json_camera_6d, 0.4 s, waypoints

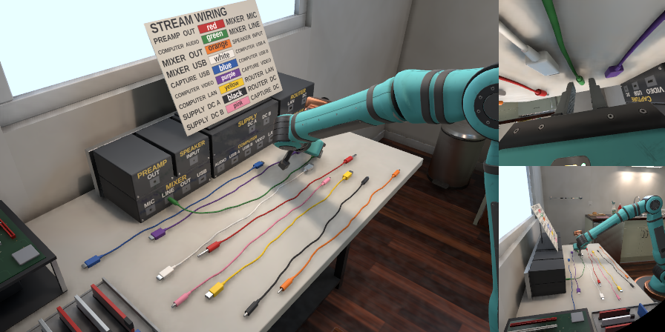R 208 -47 1254, 46 20 87, -80 -33 50, 26. Camera 677, 0 -83 -56
{"arm": {"position": [0.208, -0.047, 1.254], "rotation": [-0.386, 0.922, -0.006, -0.802, -0.333, 0.496], "gripper": 0.026}}

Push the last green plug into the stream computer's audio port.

{"arm": {"position": [0.208, -0.044, 1.256], "rotation": [-0.387, 0.922, -0.007, -0.802, -0.333, 0.496], "gripper": 0.026}}
